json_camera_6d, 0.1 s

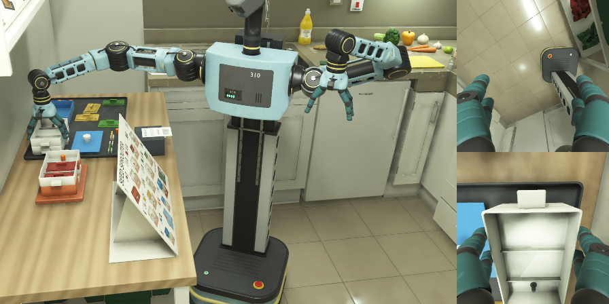R -696 -69 1820, -4 87 49, -99 3 -14, 112, tips 19 -66 130, 19 65 131, -19 65 131, -19 -66 131. L 319 -131 1492, -4 87 49, -94 -20 29, 112, tips 19 66 131, 19 -66 131, -19 -66 131, -19 66 131. Base. Camera 927, 4 -87 -49
{"right": {"position": [-0.696, -0.069, 1.820], "rotation": [0.137, 0.488, -0.862, -0.990, 0.031, -0.140], "gripper": 0.112, "thumb": [0.019, -0.066, 0.130], "index": [0.019, 0.065, 0.131], "middle": [-0.019, 0.065, 0.131], "ring": [-0.019, -0.066, 0.131]}, "left": {"position": [0.319, -0.131, 1.492], "rotation": [-0.348, 0.449, -0.823, -0.937, -0.203, 0.285], "gripper": 0.112, "thumb": [0.019, 0.066, 0.131], "index": [0.019, -0.066, 0.131], "middle": [-0.019, -0.066, 0.131], "ring": [-0.019, 0.066, 0.131]}, "base": [0.000, 0.000, 0.000]}

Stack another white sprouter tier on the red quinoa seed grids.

{"right": {"position": [-0.696, -0.069, 1.820], "rotation": [0.137, 0.488, -0.862, -0.990, 0.031, -0.140], "gripper": 0.097, "thumb": [0.019, -0.061, 0.132], "index": [0.019, 0.058, 0.133], "middle": [-0.019, 0.059, 0.133], "ring": [-0.019, -0.059, 0.133]}, "left": {"position": [0.319, -0.131, 1.492], "rotation": [-0.348, 0.450, -0.823, -0.937, -0.204, 0.285], "gripper": 0.112, "thumb": [0.019, 0.066, 0.131], "index": [0.019, -0.066, 0.131], "middle": [-0.019, -0.066, 0.131], "ring": [-0.019, 0.066, 0.131]}, "base": [0.000, 0.000, 0.000]}
